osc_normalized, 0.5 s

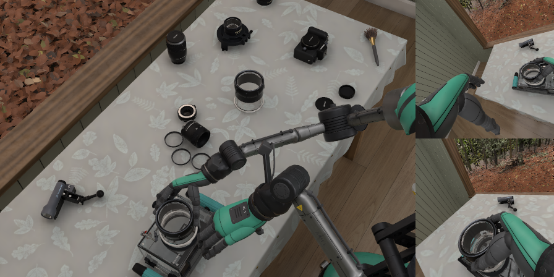R 696 -186 198, 40 69 -61, 86 -51 -2, 94, tips 12 -9 123, 21 103 125, 4 98 125, -13 95 122, -28 94 107. L 586 15 444, 0 0 -100, -100 0 0, 96, tips 15 12 123, 21 -106 124, 4 -106 125, -13 -107 122, -28 -104 102. Camera 673 493 1446, -7 -59 -81, -98 18 -5

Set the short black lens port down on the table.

[0.009, 0.015, 0.200, 0.000, 0.000, 0.000, -0.65, -0.014, -0.003, 0.000, -0.001, 0.013, 0.004, 0.000, 0.000, 0.000, 0.000, 0.000, 0.000, 0.000, 0.000, 0.000, -0.005, -0.002, 0.000, 0.000, 0.000, 0.000, -1.00, 0.000, 0.000, 0.000, 0.000, 0.000, 0.000, 0.000, 0.000, 0.000, 0.000, 0.000, 0.000, 0.000, 0.000, 0.000]
